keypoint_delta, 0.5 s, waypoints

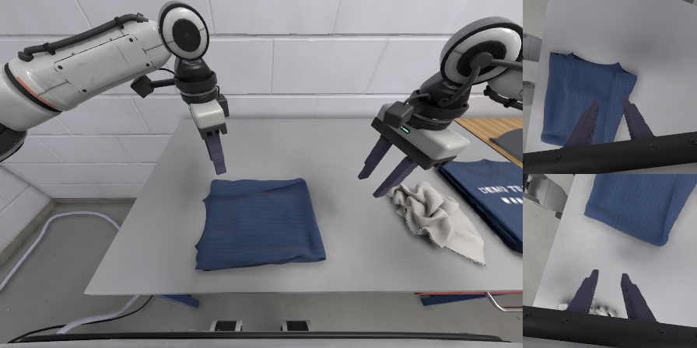R 260 317 257, -1 100 2, -27 -2 96, 44. L -111 308 317, 0 100 -1, -44 1 90, 44. Base. Head 0 48. Camera 1287, 0 74 67, 100 0 0

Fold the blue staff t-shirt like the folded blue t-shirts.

R495499492497499495510502498 L495500517505500504494500499 B500500500
